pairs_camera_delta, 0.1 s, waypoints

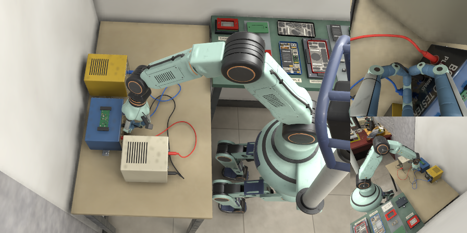R -157 36 1255, -20 59 78, -98 -8 -19, 1, tips 0 -9 132, 9 3 132, -7 1 131. Base. Camera 1995, 3 -42 -91

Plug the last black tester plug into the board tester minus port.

position x=+2 y=+1 z=+2 rotation rx=-0.1 ry=+0.3 rz=-0.1 grip=-1 thumb thumb_x=+0 thumb_y=+4 thumb_z=-3 index index_x=-8 index_y=-3 index_z=-6 middle middle_x=+7 middle_y=+0 middle_z=-5 | base forward=-1 left=+0 turn_left=+0.0
